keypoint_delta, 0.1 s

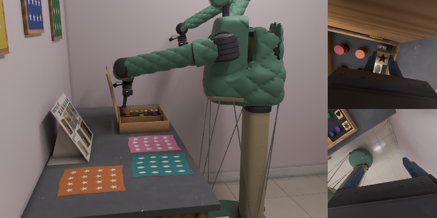R 131 242 2514, 0 100 0, 9 0 100, 110. L -283 543 2283, -17 99 -3, -15 0 99, 33. Base. Camera 635, 0 24 97, 100 1 0

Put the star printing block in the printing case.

R500500499500500501500500501 L499507498501500490499500510 B500500500
